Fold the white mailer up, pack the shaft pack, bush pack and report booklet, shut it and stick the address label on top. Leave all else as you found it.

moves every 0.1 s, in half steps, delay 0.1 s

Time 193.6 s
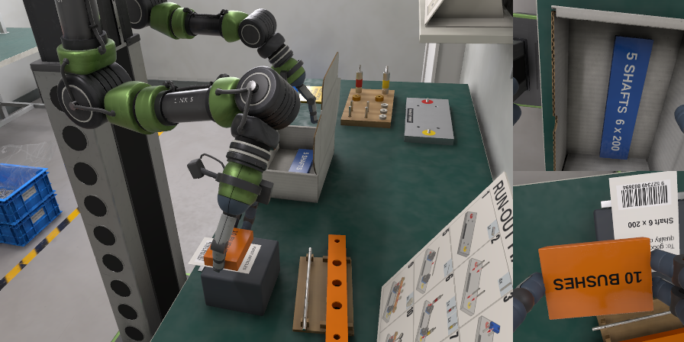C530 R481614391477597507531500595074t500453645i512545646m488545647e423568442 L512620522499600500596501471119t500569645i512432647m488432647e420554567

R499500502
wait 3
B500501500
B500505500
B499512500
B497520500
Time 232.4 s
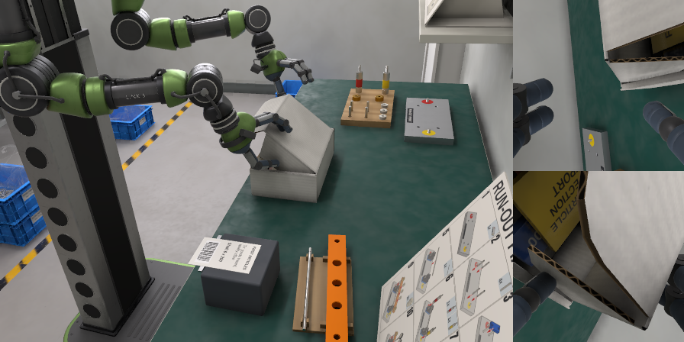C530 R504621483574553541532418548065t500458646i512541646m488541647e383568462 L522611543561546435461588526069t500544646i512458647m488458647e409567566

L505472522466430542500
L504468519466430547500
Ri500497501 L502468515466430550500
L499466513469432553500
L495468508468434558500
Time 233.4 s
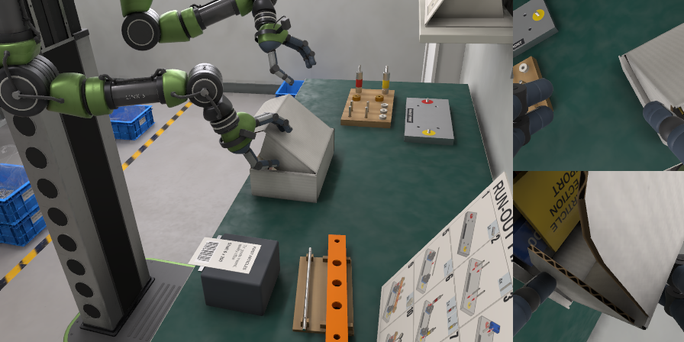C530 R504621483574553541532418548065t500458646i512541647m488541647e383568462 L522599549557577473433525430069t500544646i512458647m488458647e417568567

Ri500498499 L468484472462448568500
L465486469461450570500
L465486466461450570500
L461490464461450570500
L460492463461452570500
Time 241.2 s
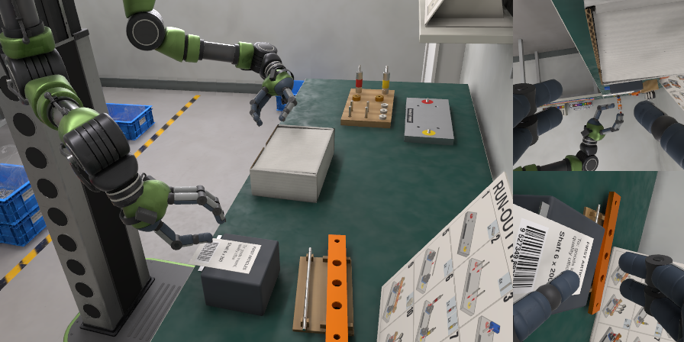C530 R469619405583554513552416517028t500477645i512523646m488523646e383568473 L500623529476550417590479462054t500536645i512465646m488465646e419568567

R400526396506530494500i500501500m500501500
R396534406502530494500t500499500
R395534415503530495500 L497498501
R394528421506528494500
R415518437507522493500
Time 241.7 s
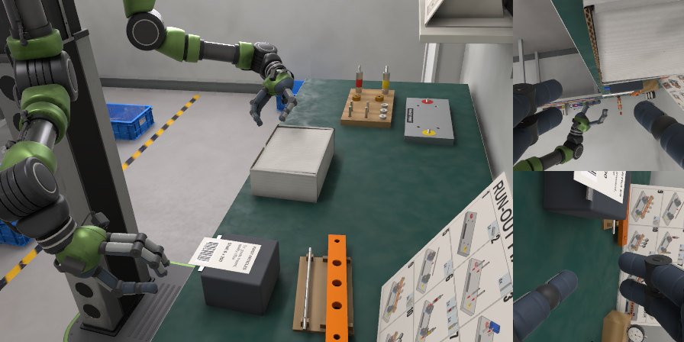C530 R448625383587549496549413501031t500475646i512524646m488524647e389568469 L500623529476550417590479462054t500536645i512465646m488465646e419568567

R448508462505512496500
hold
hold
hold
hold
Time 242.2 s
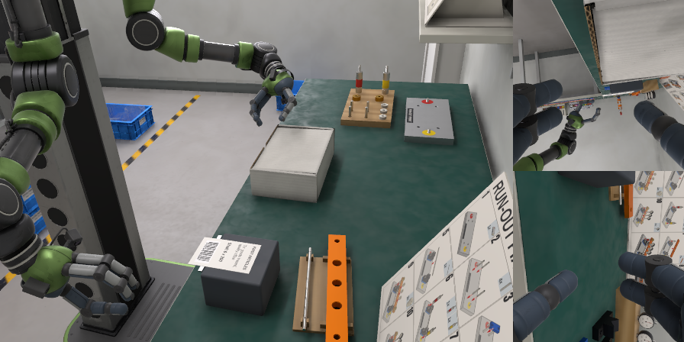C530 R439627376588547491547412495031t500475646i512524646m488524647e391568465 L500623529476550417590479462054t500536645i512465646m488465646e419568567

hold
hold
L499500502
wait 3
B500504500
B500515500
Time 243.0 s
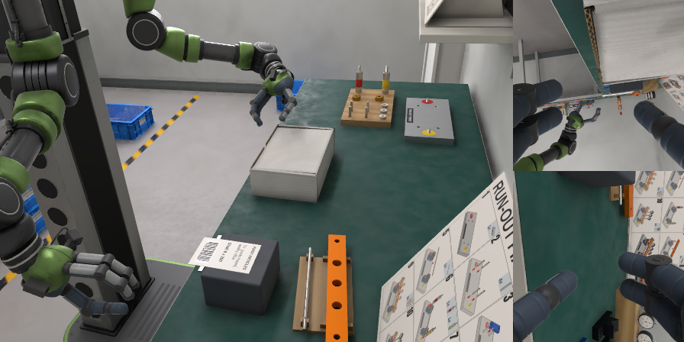C530 R439627376588547491547412495031t500475646i512524646m488524647e391568465 L500623529476550417590479462054t500536645i512465646m488465646e419568567

R498498503 B500530501
B500543501
B500552501
B500555501
B501551501
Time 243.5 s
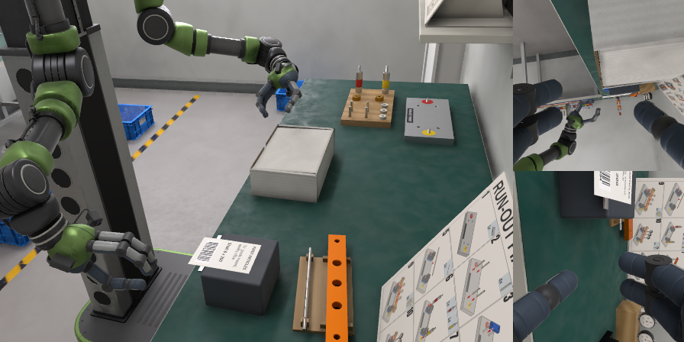C530 R444627393588547491547412495031t500475646i512524646m488524647e396568482 L506623546477550417590479462054t500536645i512465646m488465646e424568583

L496498495 B501543501
B500531501
B500515500
hold
hold
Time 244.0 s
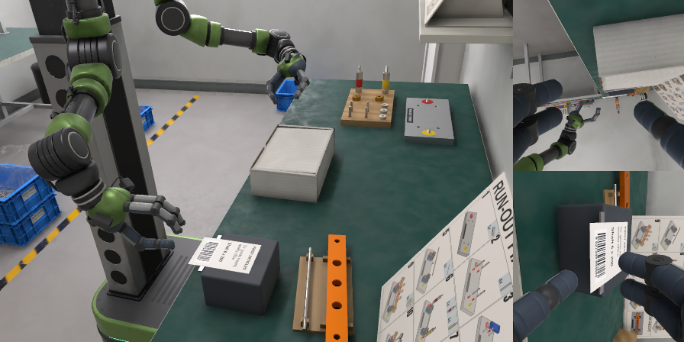C530 R452627414588547491547412496031t500475646i512524646m488524647e403568501 L513624567477550417590479462054t500536645i512465646m488465646e430568603

hold
hold
hold
hold
hold
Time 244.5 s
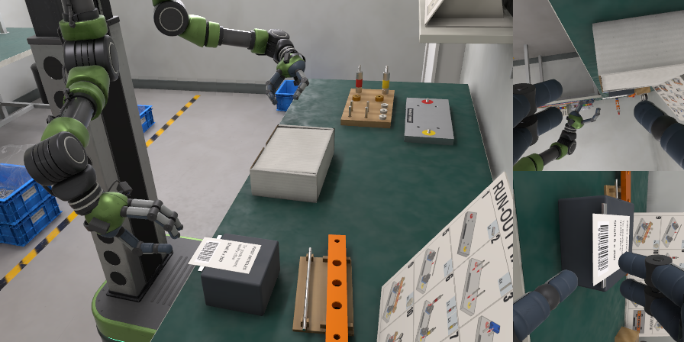C530 R451627412588547491547412495031t500475646i512524646m488524647e403568501 L512623565477550417590479462054t500536645i512465646m488465646e430568603

hold
hold
R519514496
R543528496500498500500
R554532496
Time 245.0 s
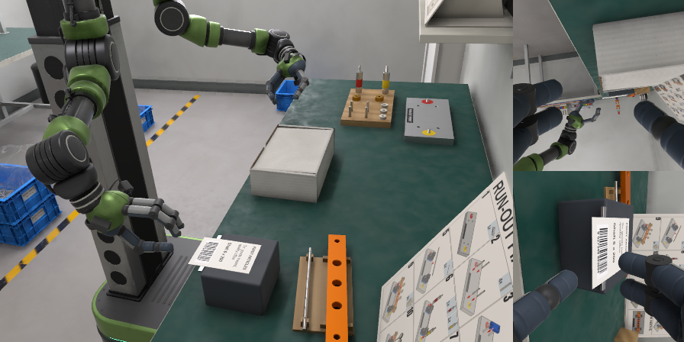C530 R452628412588547491547412495031t500475646i512524646m488524647e403568500 L512623566477550417590479462054t500536645i512465646m488465646e430568603

R553528495
R545520496
R537512497
R523506498
hold
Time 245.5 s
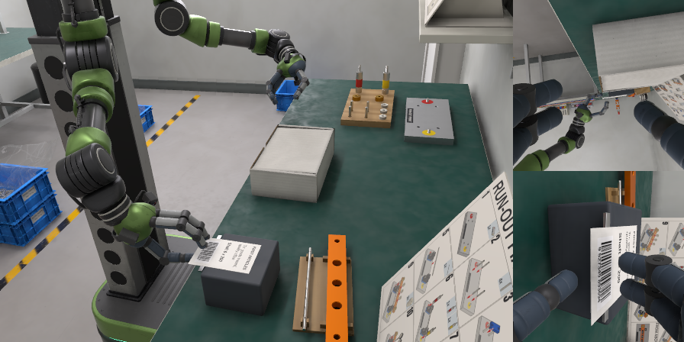C530 R463634411588547492547412496031t500475646i512524646m488524647e404568496 L512623566477550417590479462054t500536645i512465646m488465646e430568603

hold
R499498502
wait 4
R496498502
hold
hold
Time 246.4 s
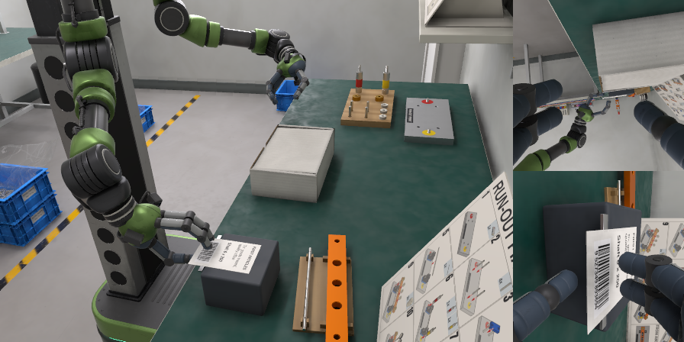C530 R465634411588547492547412496031t500475646i512524646m488524647e404568495 L512623566477550417590479462054t500536645i512465646m488465646e430568603

hold
Rt500504500i500496500m500496500
Rt500505500m500495500
Rt500505500i500496500
Rt500505500i500496500m500495500
Rt500505500i500496500m500495500
Rt500505500i500496500m500495500
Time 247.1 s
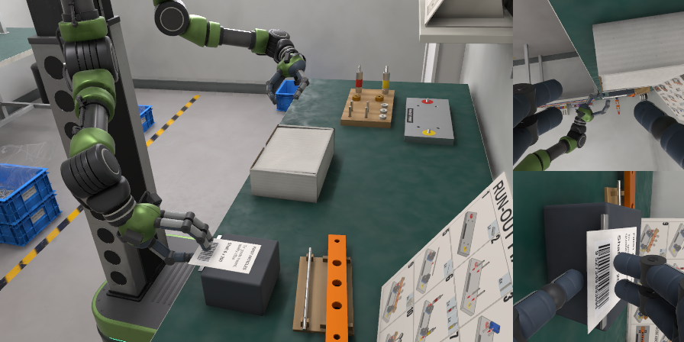C530 R464634411588547492547412496021t500480646i512519646m488519647e404568495 L512623566477550417590479462054t500536645i512465646m488465646e430568603

Rt500505500i500496500m500495500
Rt500505500i500496500m500495500
Rt500505500i500496500m500495500
Rt500505500i500495500m500495500
Rt500505500i500495500m500495500
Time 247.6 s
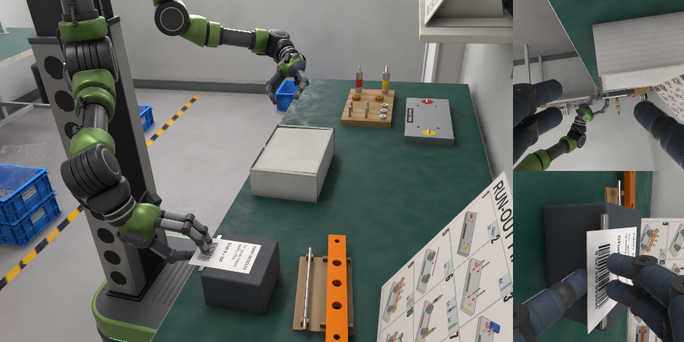C530 R464634411588547492547412496008t500488646i512514646m488512647e404568495 L512623566477550417590479462054t500536645i512465646m488465646e430568603

Rt500505500i500495500m500495500
Rt500504500i500495500m500495500
Rt500500499i500495500m500500499
Rt500503499i500499500m500497499
Rt500507496i500497498m500495497
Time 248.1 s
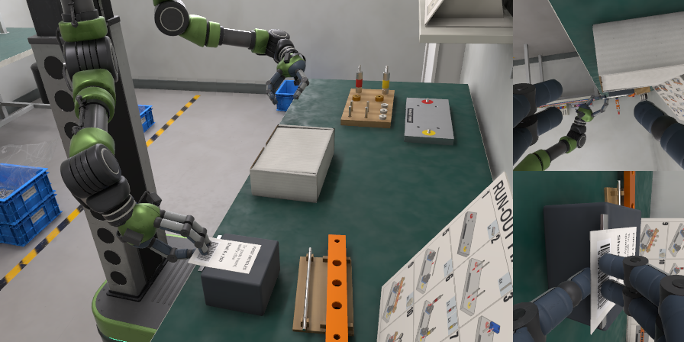C530 R464634411588547492547412496000t500492646i512509647m488508648e404568495 L512623566477550417590479462054t500536645i512465646m488465646e430568603

Rt500511495i500495497m500492497
Rt500511495i500493497m500491497
R496496502i500493497 L500500500501502498500
R492484505t500509496 L509502501507508485500
R485466505i500492497m500491496 L520504498511518471500
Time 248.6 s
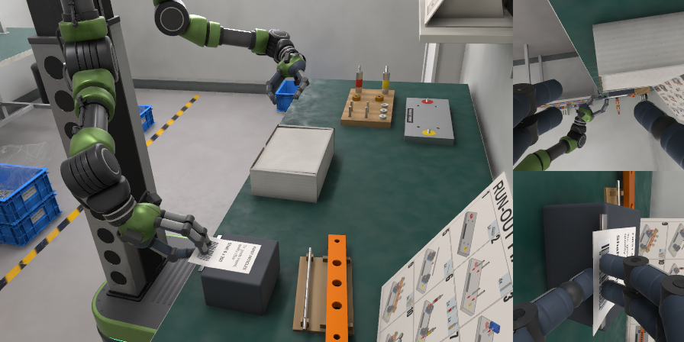C530 R464634411588547492547412496000t500494645i512509647m488508647e404568495 L512623566477550417590479462054t500536645i512465646m488465646e430568603

R477444507 L530504498516524460500
R472424506t500507497 L533504497516528456500
R473414505i500492496 L538506496518532452500
R473410505 L539506494519534448500
R483410508 L543506492521538445500
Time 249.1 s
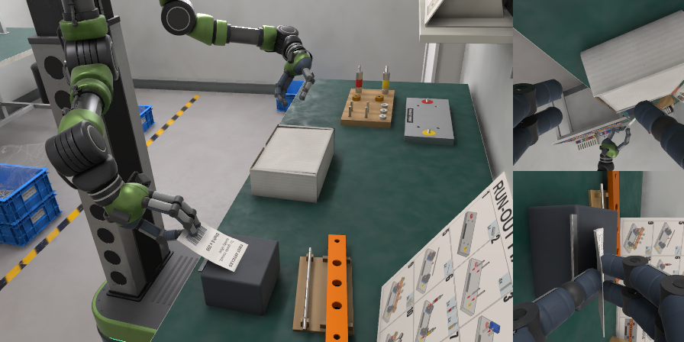C530 R460622412588547492547412496000t500495644i512508647m488507647e403568500 L519625565479565427573461444054t500536645i512465646m488465646e436568604

R495420518503500502500 L544506490521540440500
R534452540506500506500 L548506488521544437500
R573486565505502508500 L548506488520546435500
R600510585502506504500 L547506485518550431500
R609518597500508500500 L546506484516554430500
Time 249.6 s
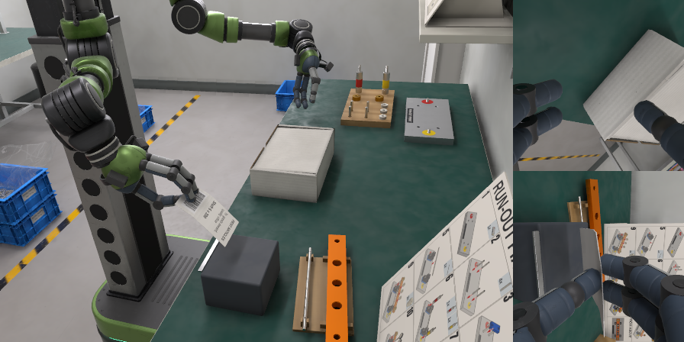C530 R464608418586550492550414493000t500495645i512508646m488507647e402568504 L529627563493583444529448420054t500536645i512465646m488465646e445568604

R608514606499508497500 L545504481514556429500
R603510615500506496500 L544502478513558430500
R597506623503506495500 L541498476512560432500
R590502628505504496500 L539494472509564433500
R581498634508506491500 L534492469508566434500
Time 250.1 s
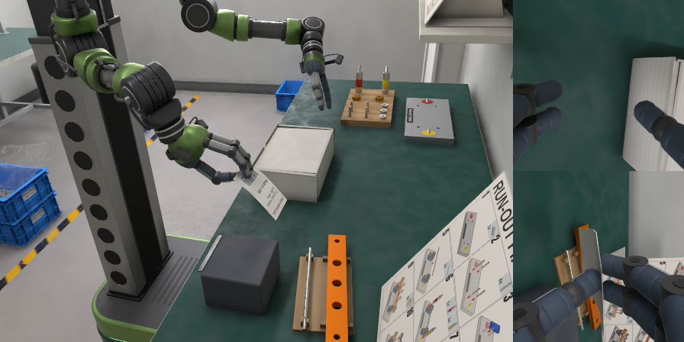C530 R488611441585550487549414490000t500495645i512508646m488507647e392567511 L540628559517586452466459415054t500536645i512465646m488465646e453567603

R573496639509510486500 L530488464509568437500
R562496646510510485500 L525486461511570441500
R552494649508506484500 L518484460512572444500
R541498649503498488500 L513482456513574446500
R535502647499490490500 L507480452513574449500
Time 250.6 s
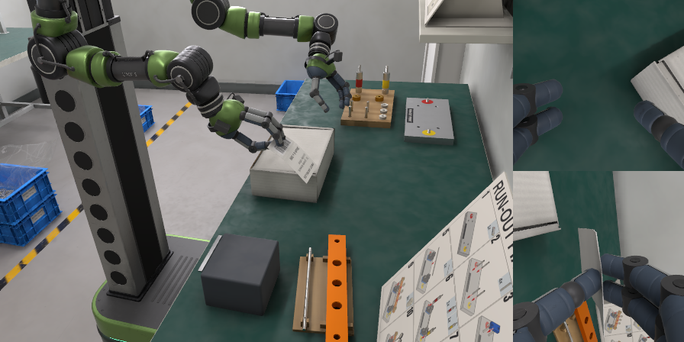C530 R505610475589543484541410482000t500495645i512508646m488507647e379565504 L548626550530578444413498450054t500536645i512465646m488465646e463564600

R525504644496484491500 L502480449515576450500
R518506632496482488500 L498480447515576450500
R509504591496486491500 L495482445515576450500
R503502547 L490480441512578451500
Rt500506497 L486480439509578451500
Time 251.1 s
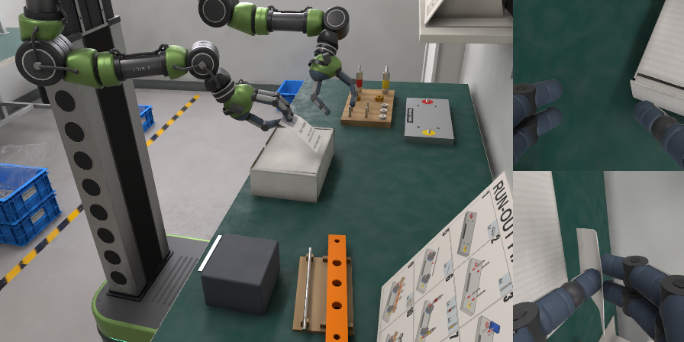C530 R510611501592537491536408488000t500495645i512508646m488507647e379565496 L548622539525574437406533501054t500536645i512465646m488465646e468563596

L483482437507578455500
L478482437504576456500
L476484437503574457500
L473484438503570462500
L475484439504566464500
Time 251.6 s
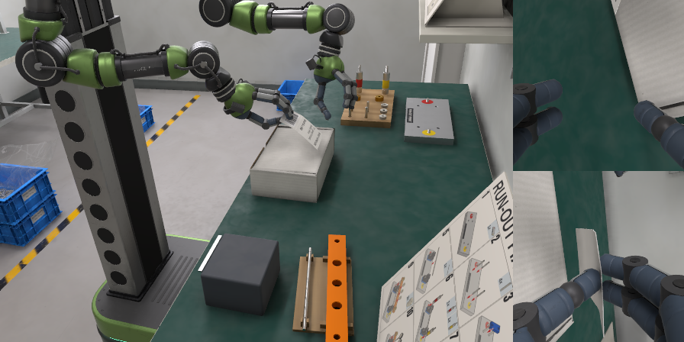C530 R510611503593537492536407488000t500494644i512508646m488507647e379565496 L544618524510570430444562555054t500536645i512465646m488465646e469561588

L474484443503562469500
L475486446503560469500
L474486451503556473500
L476486452503552473500
L477486455503548476500
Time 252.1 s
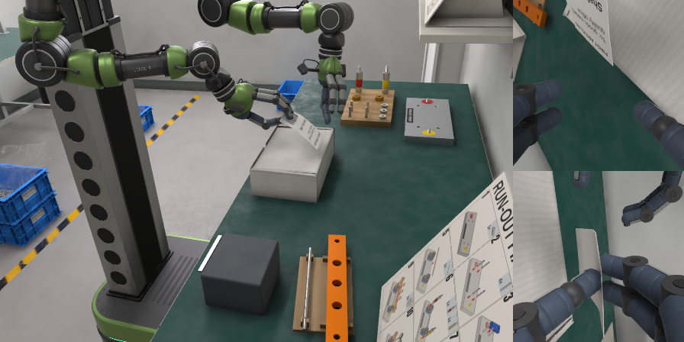C530 R510611502593537492536407488000t500494644i512508646m488507647e379565496 L538616512495572430486569571054t500536645i512465646m488465646e470560583

L478488460504544479500
L484492473501530487500
hold
L497498498499504497500
hold
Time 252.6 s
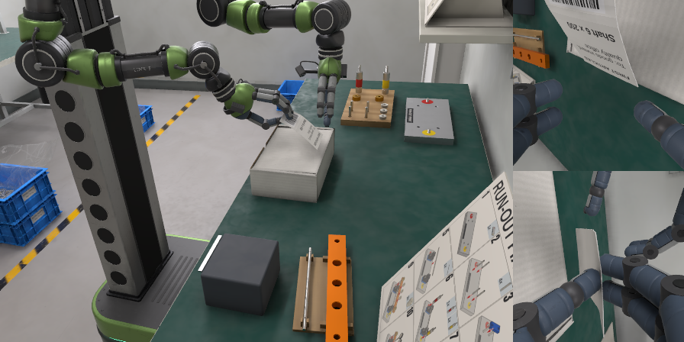C530 R510611502593537492536407488000t500494644i512508646m488507647e379565496 L534614505485574435516567572054t500536645i512465646m488465646e470559579

hold
R496524502t500506498i500492496m500492496 L499498502500500500500
R494546501 L496500500
R491556504 L484508488
R487550506 L470516472
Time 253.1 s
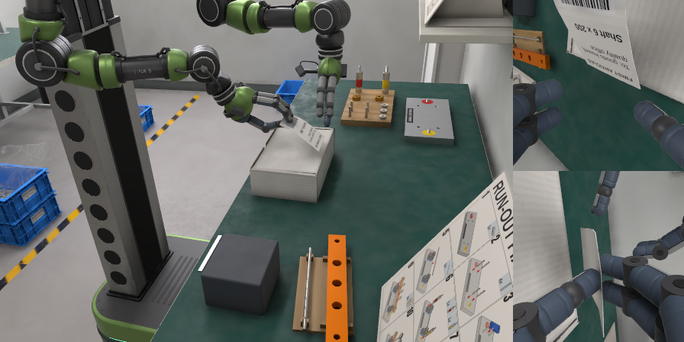C530 R509615503593537492536407488000t500494645i512508646m488507646e379565496 L534614505485574435517567572054t500536645i512465646m488465646e470559579

R482544505 L459522460
R480538506 L457524456
R485524505 L457526459
R492512505 L462528462
L472528473
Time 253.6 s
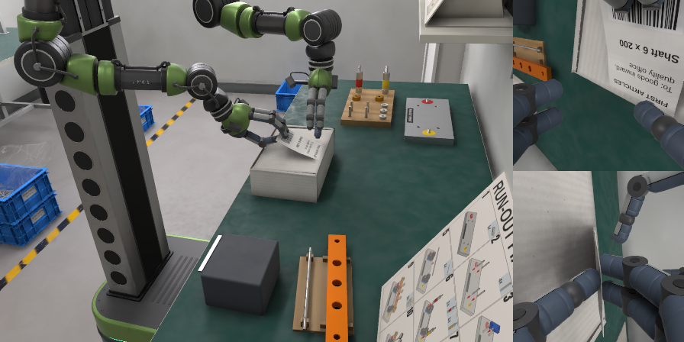C530 R506624503593536492535407488000t500494645i512508646m488506646e378565495 L527619497485574435517567572054t500536645i512465646m488465646e467559577

L484530485
L492528495
L496526500500500500500
L497516501
L499508502
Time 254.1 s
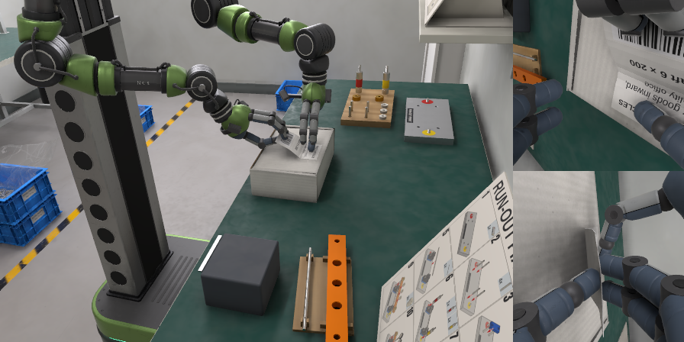C530 R506625504593537492536407488000t500494645i512508646m488507646e378565495 L523625493485574435517567572054t500536645i512465646m488465646e466559575

Lt500503501
Lt500504501
Lt500505501
Rt500505498i500495498m500494497 Lt500506501
Rt500502499i500498499m500498499 Lt500507502
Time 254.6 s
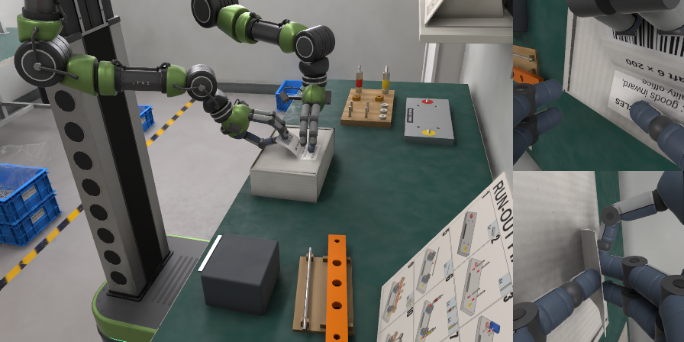C530 R506625504593537492536407488000t500494645i512507646m488507646e379565495 L523626493485575435517567573051t500533645i512465646m488465646e467558575

Rt500499500i500501500m500501500 Lt500508502
Rt500498500i500502500m500502500
Rt500496500i500504500m500503500 Lt500509501
Rt500495500i500505500m500505500 Lt500509501
Rt500489500i500508500m500508500 Lt500510501
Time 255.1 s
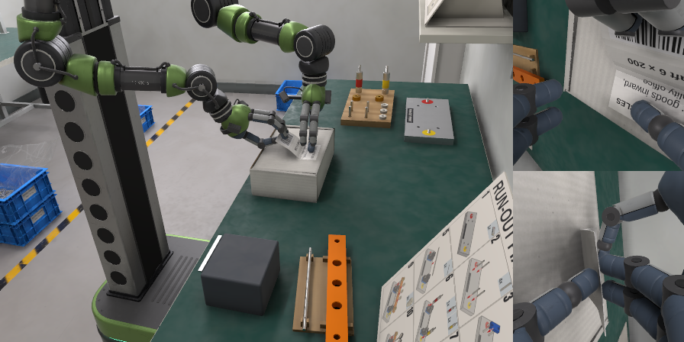C530 R506625504593536492535407488000t500492645i512509646m488508647e378565495 L523626493485575435517567573052t500534645i512465646m488465646e467558575

Rt500488500i500505501m500507500
Rt500489500i500504501 Lt500510501
Rt500493500 Lt500511501
hold
Lt500512501
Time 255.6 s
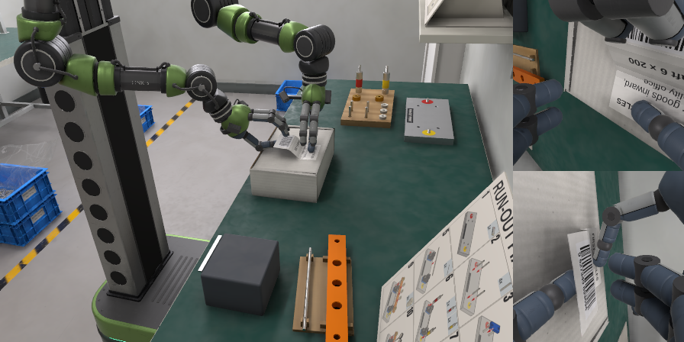C530 R506625504593537492536407488020t500478645i512516646m488516647e378565495 L523626493485575435517567573052t500534645i512465646m488465646e467558575

Rt500500501
Rt500502501 Lt500512501
Rt500503501 Lt500513500
Rt500503500
Rt500503500
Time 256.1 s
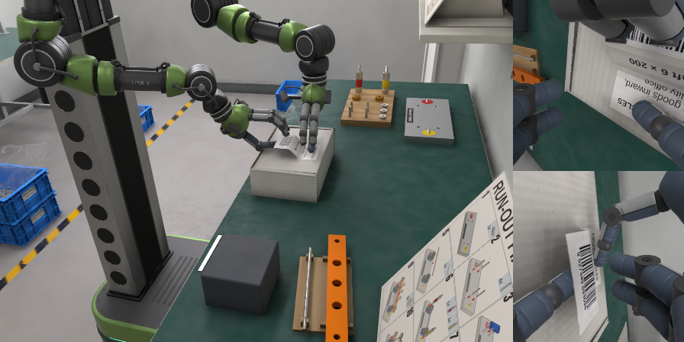C530 R506625504593536492535407488021t500478646i512516647m488517647e379565495 L523625493485575435517567573053t500535645i512465646m488465646e467558575

Lt500513501
R500500500t500502500 Lt500513501
Rt500502500
Lt500513501
hold
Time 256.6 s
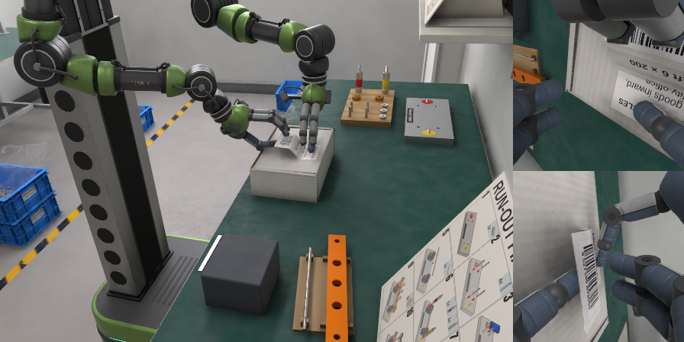C530 R506625504593536492535407488017t500482646i512516647m488517647e379565495 L523625492485574435517567572054t500536645i512465646m488465646e467558575

Lt500514501
hold
hold
R479500503t500500499
R458496502 Lt500514501
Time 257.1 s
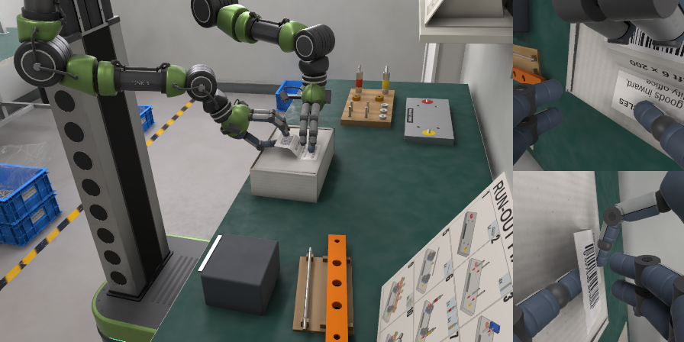C530 R506625504593536492535407488016t500483646i512516647m488517647e379565495 L523625492485574435517567572054t500536645i512465646m488465646e467558575

R446480492
R447458479t500499500 L495508504
R460436463 L479508496
R472424454 L460510492t500514501
R478420446 L441512496
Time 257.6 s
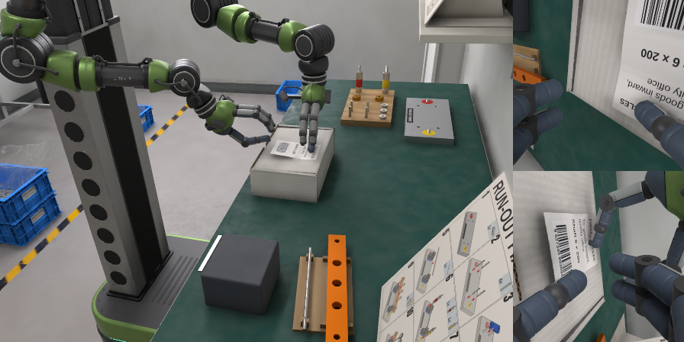C530 R497619500593537492536407488017t500482645i512516647m488517647e368562495 L523625492486575435517567573055t500537646i512465646m488465646e466558575

R477422438 L433512505
R476426430 L429512514
R474434425 L431514520t500511500
R474438422 L433514524
R474444425 L436512526
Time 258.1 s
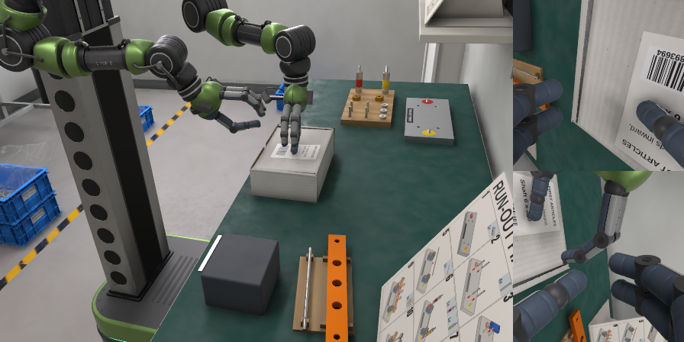C530 R492602486593537492536407488017t500482645i512516647m488517647e363559508 L511625492486575435518566573056t500538646i512465646m488465646e458563580

R481462448 L450512535
L469510542t500510500
R497494493 L492510547t500510501
L514508545
L535508527
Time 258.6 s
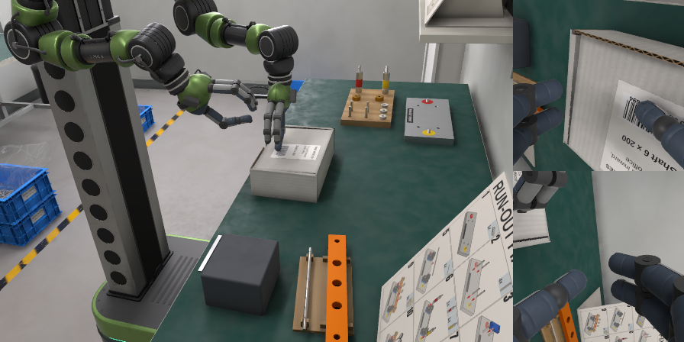C530 R488595476593537492536407488017t500482645i512516647m488517647e366559517 L503626499486574435518567572055t500537645i512465646m488465646e451566587

L548506507
L556506493
L562506485
L561506482
L561508482t500512500
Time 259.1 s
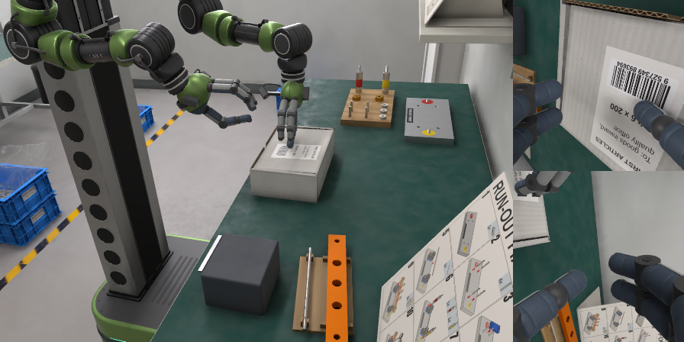C530 R488595476593536492535407488017t500482645i512516647m488517647e366559517 L512625500485574435517567573054t500536646i512465646m488465646e456564584

L558508482
L557508484
L541508488
L522508495
Lt500513501
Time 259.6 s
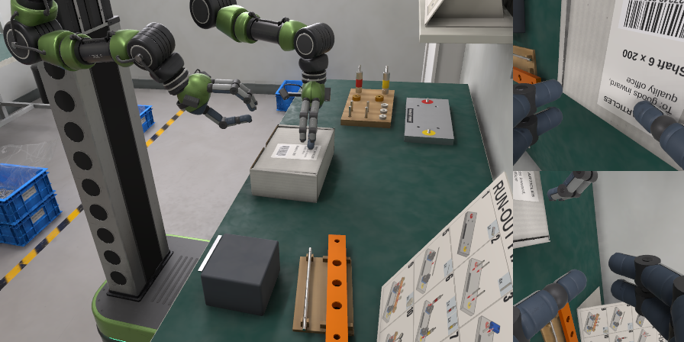C530 R488595476593536492535407488017t500482645i512516647m488517647e366559517 L524625496485575435517567573054t500536645i512465646m488465646e466559577

hold
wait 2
Lt500514501
R503502499
hold
hold
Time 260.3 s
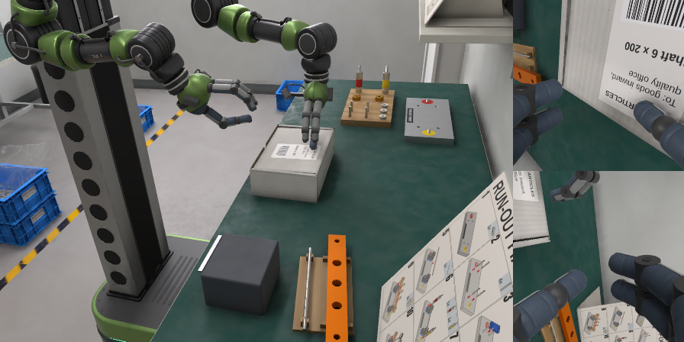C530 R488595476593536492535407488017t500482645i512516647m488517647e366559517 L525625496485575435517567573054t500536645i512465646m488465646e467559576

hold
R470520526500502500500t500496500i500505500m500505500 L502488501t500518500i500496500m500495500
R440540550500504500500t500487500i500513500m500513500 L500466507499502502500t500528498i500487500m500487500
R416554570500502500500t500479500i500521500m500521500 L488444530496508502500t500529497i500488500
R413550570t500474500i500526500m500526500 L472432563492512505500t500521496
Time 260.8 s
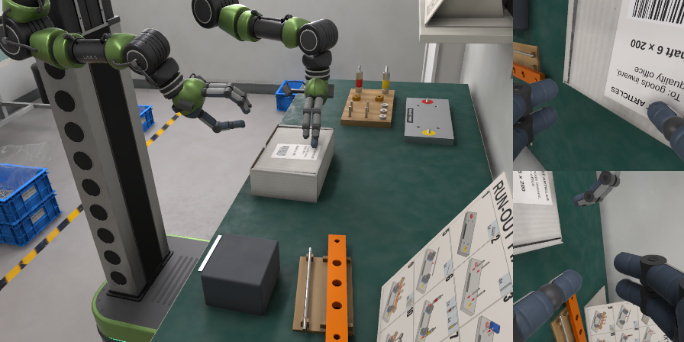C530 R483600481593537491536407488031t500475645i512523647m488523647e360556518 L525622496484575435517567573078t500553645i512458647m488458646e467559577

R436534552t500479500i500522500m500521500 L456438595489514507500t500499500m500496500
R466516528500498500500 L445454617488512511500t500487502
R489506510500498500500 L440470628489508507500t500484502
L440478632491502499500t500489501
R502500501 L437482633493498496500
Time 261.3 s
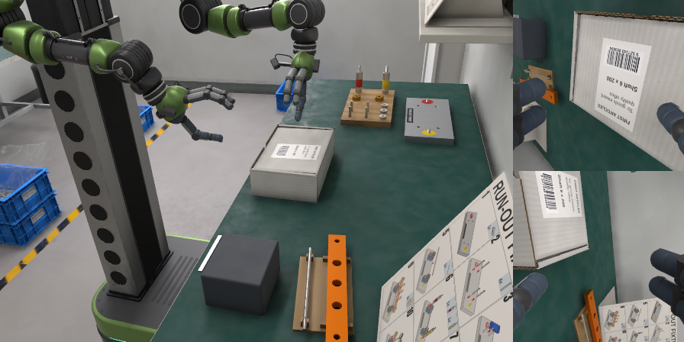C530 R472605489593536492535407488079t500451645i512548647m488547647e347548515 L515611519476569431519573566083t500553645i512453646m488452646e455565591

L436482632496494495500
L437480630502492497500
L439480630508492498500
L443480625514492497500
L450482613517492496500
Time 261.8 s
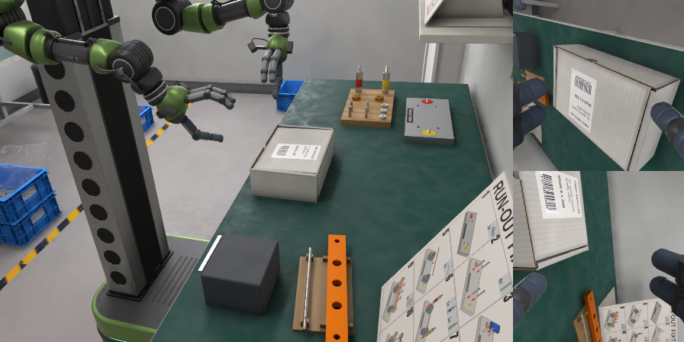C530 R473605489593536492535407488079t500451645i512548647m488547647e347548515 L501606551483570431518571568080t500549645i512453646m488452646e428568607

L466488576
L483494539507498500500
hold
hold
hold
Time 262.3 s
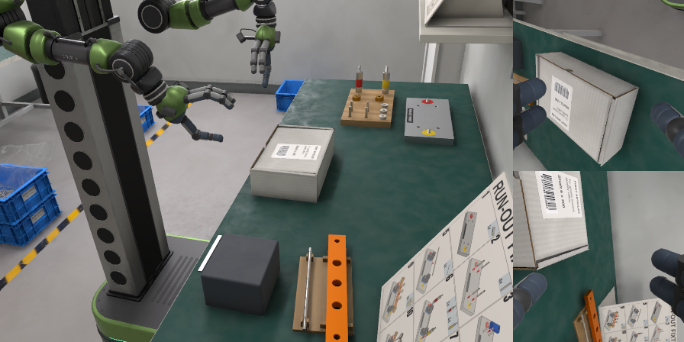C530 R473605489593536492535407488079t500451645i512548647m488547647e347548515 L496605561485574435517567572080t500549645i512453646m488452646e420567609

hold
hold
R497500501 L500500500
L501502498
hold
hold
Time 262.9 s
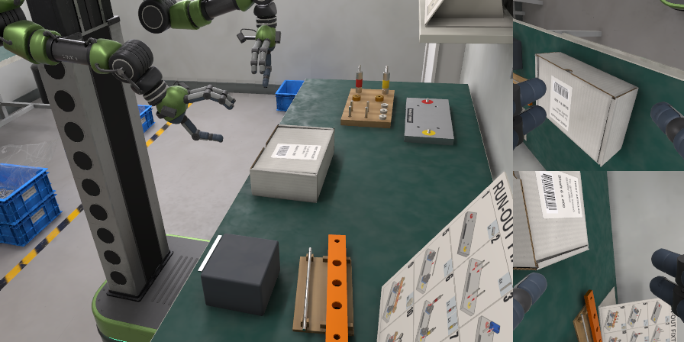C530 R472605489593536492535407488079t500451645i512548647m488547647e347548515 L496605560485574435517567572080t500549645i512453646m488452646e421567608

hold
hold
hold
hold
hold
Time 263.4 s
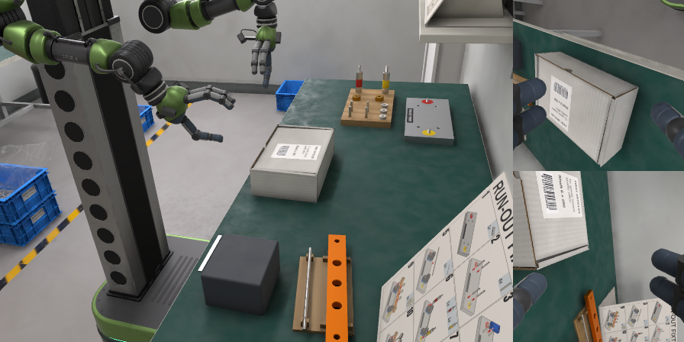C530 R472605489593536492535407488079t500451645i512548647m488547647e347548515 L497605560485574435517567572080t500549645i512453646m488452646e421567608

hold
hold
hold
hold
hold
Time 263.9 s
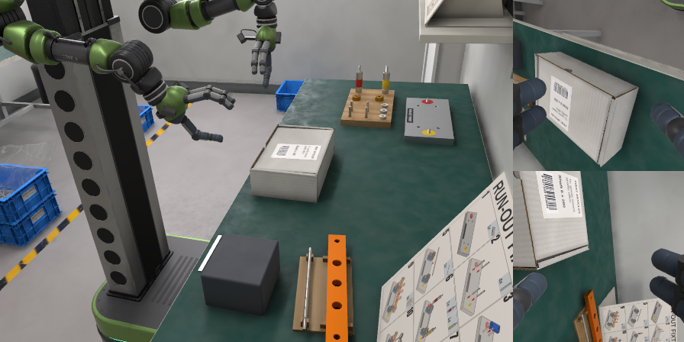C530 R472605489593536492535407488079t500451645i512548647m488547647e347548515 L497605560485574435517567572080t500549645i512453646m488452646e421567608

done
